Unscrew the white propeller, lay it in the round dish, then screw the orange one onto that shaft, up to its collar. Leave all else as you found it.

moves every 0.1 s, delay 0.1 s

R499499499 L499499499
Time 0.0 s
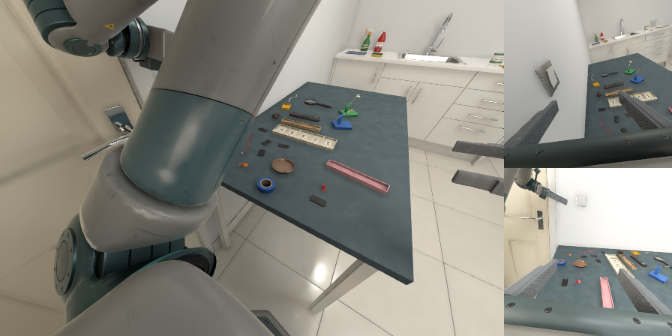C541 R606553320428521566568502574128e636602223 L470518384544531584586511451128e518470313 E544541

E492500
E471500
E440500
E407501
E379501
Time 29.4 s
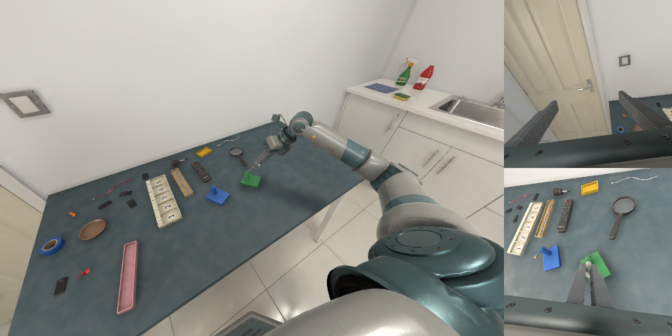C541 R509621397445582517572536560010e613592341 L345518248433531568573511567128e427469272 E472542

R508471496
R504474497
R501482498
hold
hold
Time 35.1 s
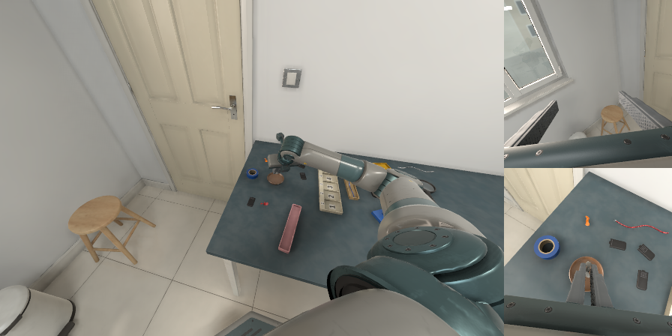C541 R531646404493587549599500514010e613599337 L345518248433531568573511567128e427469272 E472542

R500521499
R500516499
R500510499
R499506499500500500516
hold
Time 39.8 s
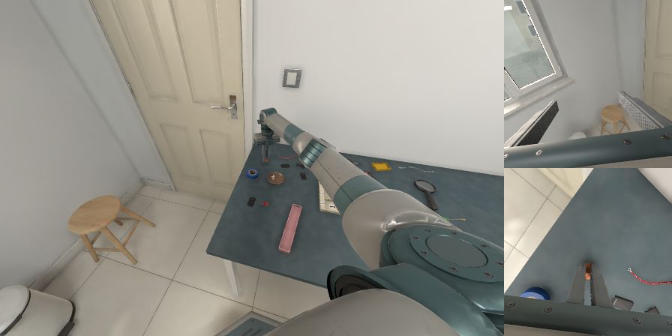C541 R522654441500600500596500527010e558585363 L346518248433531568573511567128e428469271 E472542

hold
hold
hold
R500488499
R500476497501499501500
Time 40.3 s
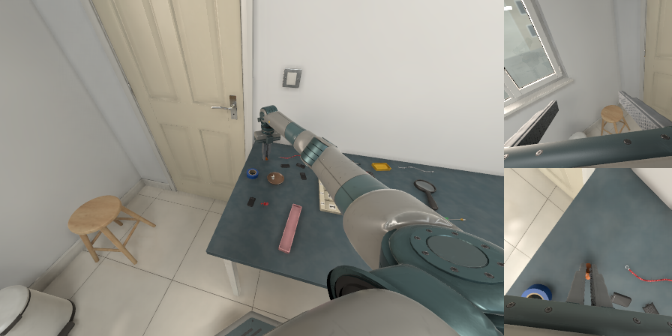C541 R522651441500600500596500527010e559585364 L346518248433531568573511567128e428469271 E472542

R500462492502495505500
R499454484503489509500
R499451473504484513500e551506489
R500450463506481516500
R501452453507479517500
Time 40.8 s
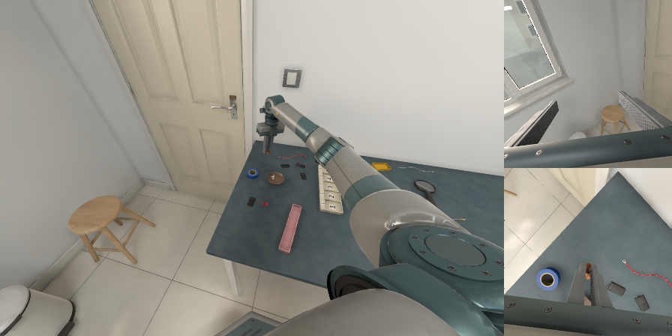C541 R521634434487599505590509542010e576585361 L346518248433531568573511567128e428469271 E472542

R501452446509478517500
R500454441510478517500
R500456440511478517500
R499460442511479516500
R498464446510481515500
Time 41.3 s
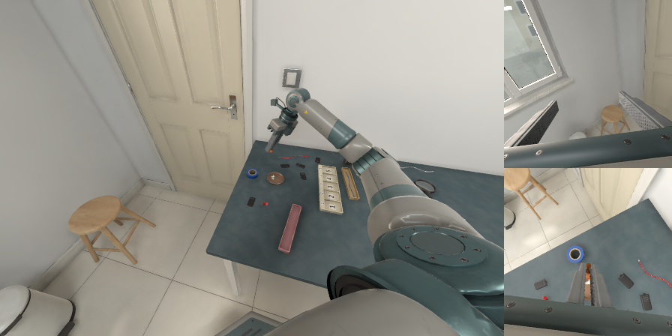C541 R521616412462592513570519569010e604587349 L345518248433531568573511567128e427469272 E472542

R494472452510484513500
R490482458509486511500
R487495471508489509500e517508483
R485506484505492506500e506512490
R488510494503496504500e499512495
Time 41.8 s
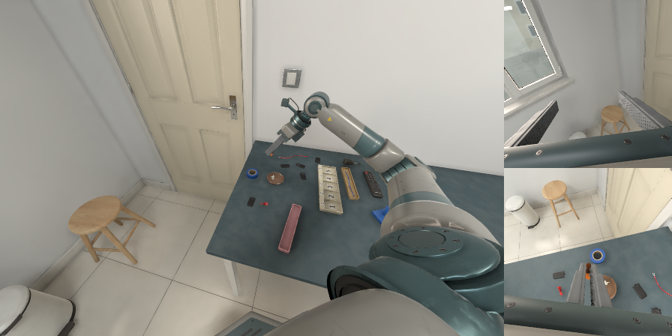C541 R518610397446583516553518583010e616588340 L345518248433531568573511567128e427469272 E472542

hold
hold
hold
hold
hold
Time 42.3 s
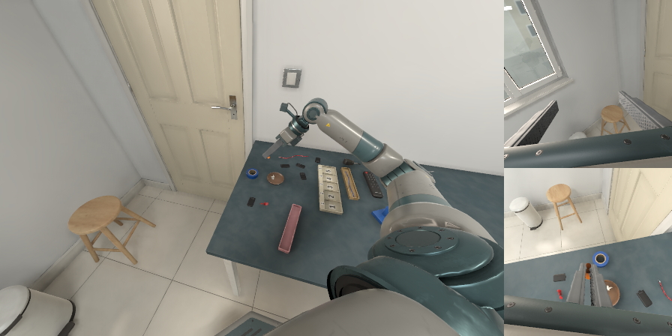C541 R516612397445582516551518584010e616589339 L345518248433531568573511567128e427469272 E472542

B500499499
B499497492
B497493482
B495489470
B494484460
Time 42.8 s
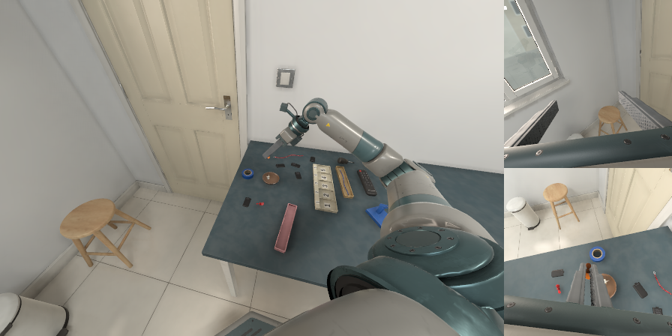C541 R516612397445582516551518584010e617589339 L346519248433531568573511567128e428469272 E472542

B492481451
B491478443
B490476435
B489473429
B487472425
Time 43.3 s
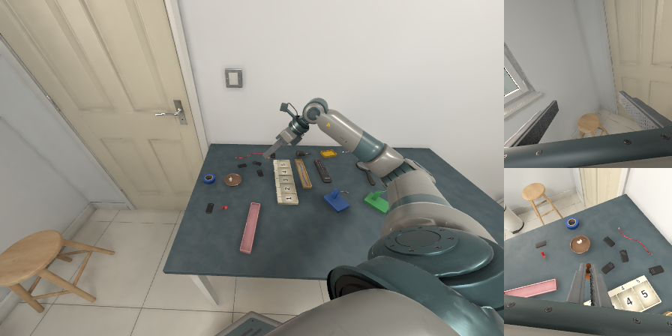C541 R516612397445582516551518584010e612589342 L346518248433531568573511567128e425469269 E472542

B487471423
B487470422
B487470422
B487472424
B488473428
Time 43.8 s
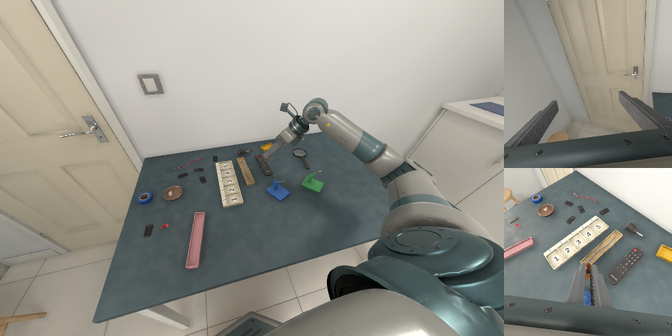C541 R516612396445582516551518584010e616589339 L345518248433531568573511567128e427469271 E472542

B489475433
B490477440
B492480448
B493484457
B495488467
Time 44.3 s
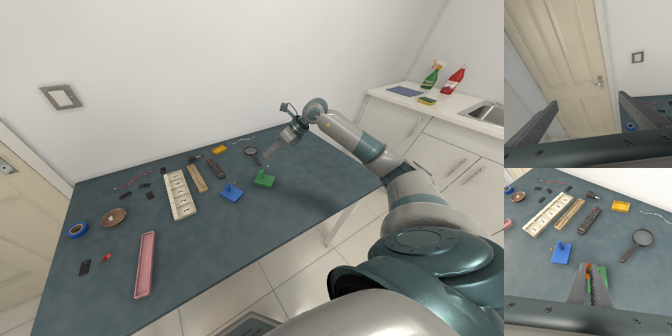C541 R516612396445582516551518584010e613589340 L345518248433531568573511567128e425469270 E472542

B497492477
B498496488
hold
hold
hold
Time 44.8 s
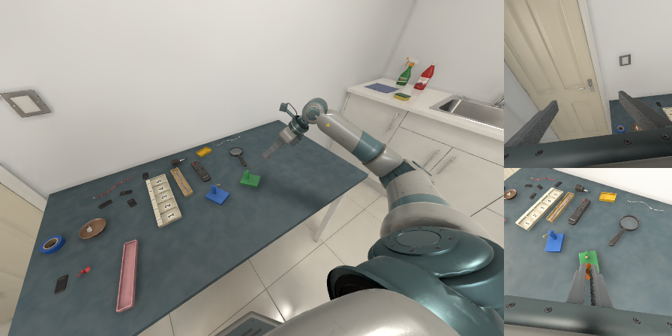C541 R516612397445582516551518584010e616589339 L345518248433531568573511567128e427469272 E472542

hold
R500500499
R495504500503502501500
R490508500505503502500
R486511501506503502500
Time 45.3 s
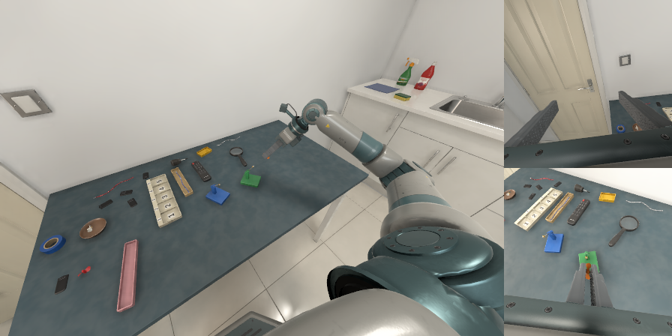C541 R515614397445581519552516584010e616590339 L345518248433531568573511567128e427469272 E472542

R487512500
R491508500503501501500
R495504499
hold
hold
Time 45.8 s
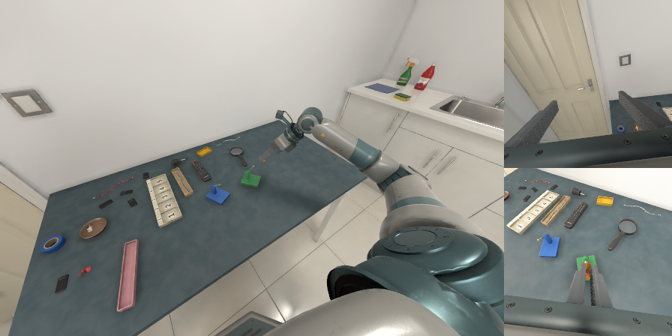C541 R511617398444579523554514583010e615593338 L345518248433531568573511567128e427469272 E472542

hold
R494507500500501500500 L499500498
R488515502501501500500
R484521503
R484520503502501500500
R487517502
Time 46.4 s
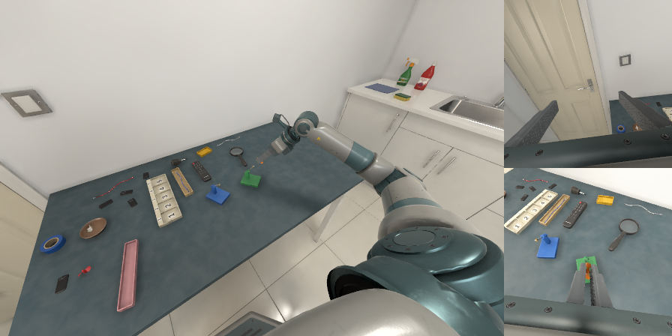C541 R507623399444579524554513583010e612597338 L345518248433531568573511567128e427469272 E472542

R490513501
R493509501
R495505500
R497503500
R498502499
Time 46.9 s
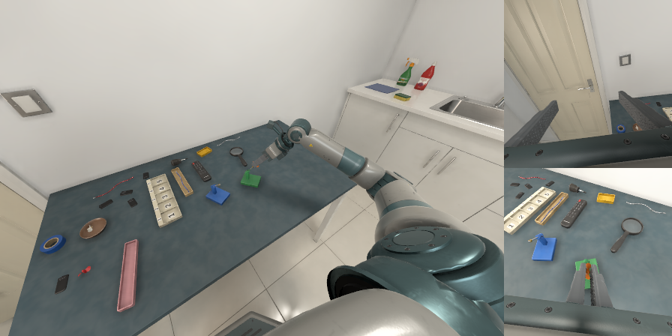C541 R504627400444579525555512583010e610600338 L345518248433531568573511567128e427469272 E472542

R498502499
R498501499
R497502499
R497502499
hold
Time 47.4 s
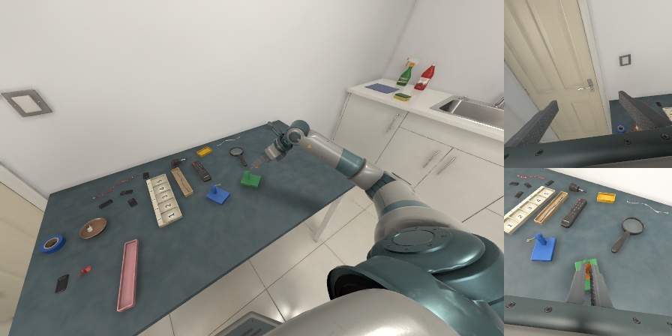C541 R503629400444579525555512583010e609601338 L345518248433531568573511567128e427469272 E472542

hold
R499500499488517503500
R499500499476535507500
R500500499467548509500
R500500499465553511500
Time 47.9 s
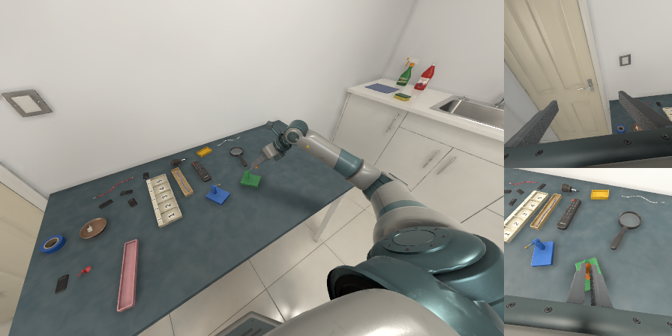C541 R504629400448581525575530558010e606603339 L345518248433531568573511567128e427469272 E472542

R500501499464554511500
R500501499464555511500
R500501498463555511500
R500501498463555511500
R500501498463555511500e473517502
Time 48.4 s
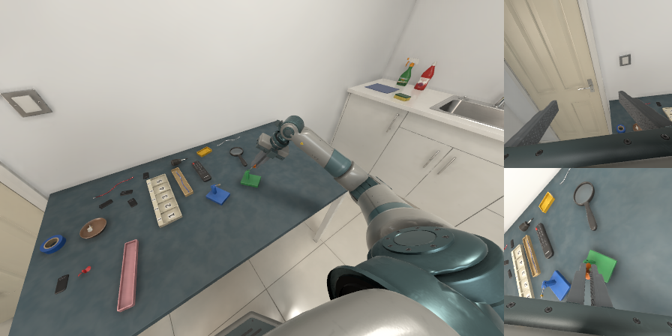C541 R504629400453586521583551478010e597609341 L345518248433531568573511567128e427469272 E472542

R499501498465552510532
R499500498475537507500
R499500498
hold
R499497498500502501500
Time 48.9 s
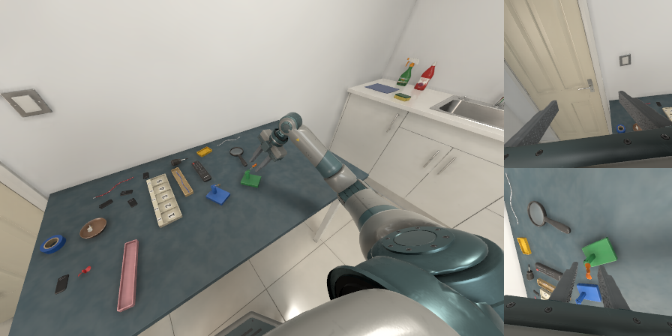C541 R504630400453587514549539422042e591613341 L345518248433531568573511567128e427469272 E472542

R490491497503497505500
R480484497506493508500
R477482498508490507500
R479483502508489503500
R487488509508489500500
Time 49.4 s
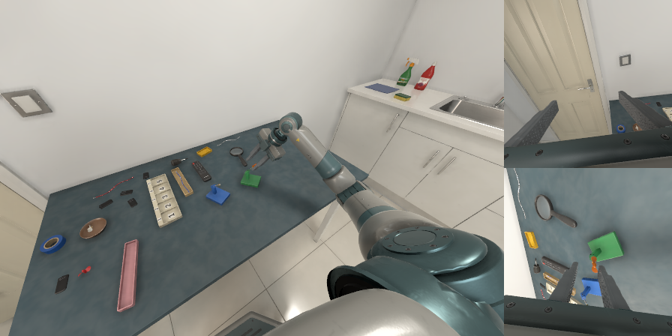C541 R498625400446583516553548430042e589614341 L345518248433531568573511567128e427469272 E472542

R494492515507489499500
R502497518507489498500
R509501519508489498500
R514505515508489498500
R517508508508489498500
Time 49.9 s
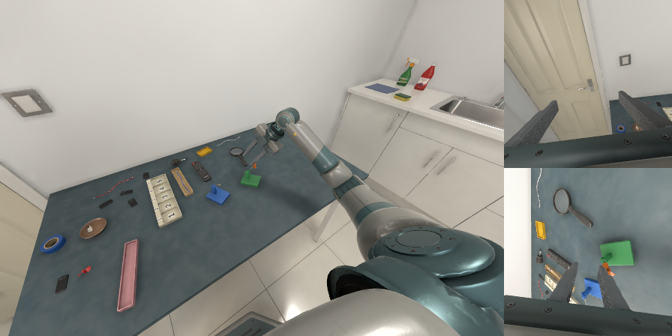C541 R498624407445582516564553445042e588610344 L345518248433531568573511567128e427469272 E472542

R515508498507490498500
R511508489507490498500
R505506481508489498500
R499503475508489498500
R492499472507489498500
